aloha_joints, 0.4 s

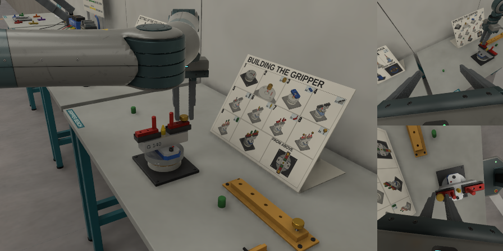R joints 89 29 -89 87 -91 91 169, 669 -153 952, 0 0 -100, -93 36 0, 29. L joints 53 71 -7 144 -94 93 40, 481 332 1194, 71 -24 -66, -36 -93 -4, 128. Torso joints 701. Base. Camera 229 -941 1353, 45 78 -43, 87 -50 0
[0.930, 1.232, -0.127, 2.516, -1.644, 1.630, 0.699, 1.00, 1.551, 0.515, -1.548, 1.525, -1.589, 1.582, 2.946, 0.23, 0.701, 0.000, 0.000, 0.000]

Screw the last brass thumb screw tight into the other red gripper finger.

[0.932, 1.231, -0.128, 2.517, -1.644, 1.631, 0.700, 1.00, 1.611, 0.560, -1.519, 1.517, -1.540, 1.645, 2.780, 0.38, 0.701, 0.000, 0.000, 0.000]
